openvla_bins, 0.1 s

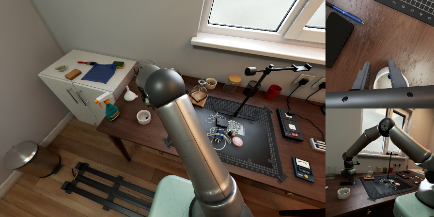R -57 -14 845, 19 56 81, 17 79 -59, 32. Camera 755, 0 -61 -79

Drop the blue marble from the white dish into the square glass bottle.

112 134 125 125 122 137 60
